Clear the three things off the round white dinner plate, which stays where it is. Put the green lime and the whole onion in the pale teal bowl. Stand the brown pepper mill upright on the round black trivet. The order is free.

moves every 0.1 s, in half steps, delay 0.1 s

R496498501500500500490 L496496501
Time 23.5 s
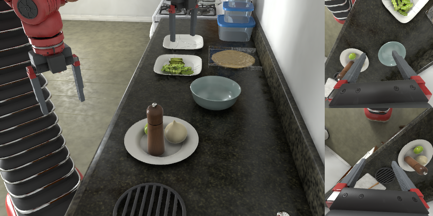C535 R437595394500600500580500560080e388530401 L516589491500600500580500560080e469527478

R511500500497496497500 L498496501
R532502501490492491500e519512516 Le503498497
R558504501482484486500e528524530 Le504500499
R579506506478478481500
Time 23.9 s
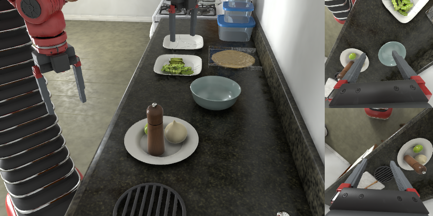C535 R441595394503600497578500562070e389530402 L515589491500600500580500560080e469527478

R588508507474474478500e534538545 Le502498499
R591508508474472476500e530546544 Le501496497
R590510511477470472500e522550541 L496496500e499496498
R584508513479468472500e517552540 Le501502497
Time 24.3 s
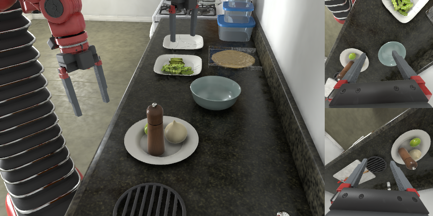C535 R456598396517597484568500574070e395536409 L516589491500600500580500560080e469527478

R577504518479468474500e518570549
R562508522484472476500e519592561
R547512523486476480500e519590566
R542512525488476479500e514588576
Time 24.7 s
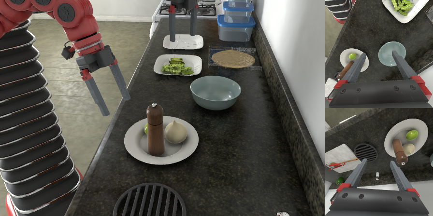C535 R470599399534592479553499585070e399548418 L515589491500600500580500560080e469527478

R540514532486474475500e509586586
R540516543485474472500e503586599
R536520549484476470500e495582605
R535516553485478465500e490578604
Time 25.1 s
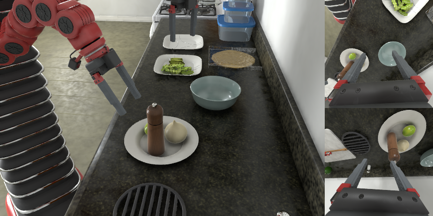C535 R478602405551584480539499592070e400563432 L515589491500600500580500560080e469527478

R531512554486480463500e482572599
R529508549487484464500e482564582
R526504539489488470500e489552556
R519500527492492479500e495540532
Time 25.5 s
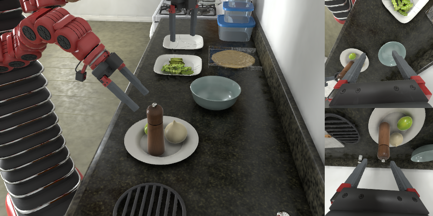C535 R484605414569570481527499596070e397575450 L516589491500600500580500560080e469527478

hold
R502498506
hold
hold
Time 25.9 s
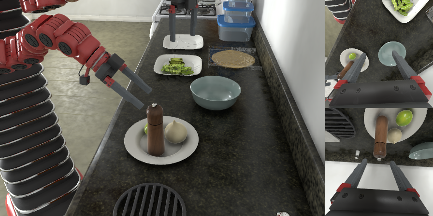C535 R486605416574564481525500597070e396580454 L516589491500600500580500560080e469527478

hold
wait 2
R494496502
hold
R494496502
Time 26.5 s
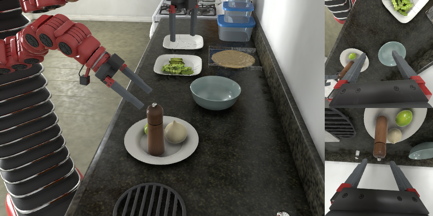C535 R486605416574564481525500597070e396580454 L516589491500600500580500560080e469527478

hold
hold
R506520498500498500494e506520483
R518544495e509540473
R527568492
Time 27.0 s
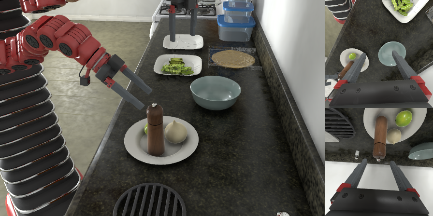C535 R486605417574564481524500597070e396581454 L515589491500600500580500560080e469527478

R533576492
R533580492
R531576492
R525560493
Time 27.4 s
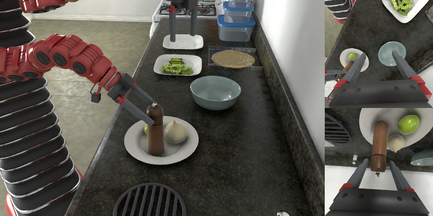C535 R493620415574565482524500597064e398589448 L516589491500600500580500560080e469527478

R518542495
R507520497
R501506497
hold
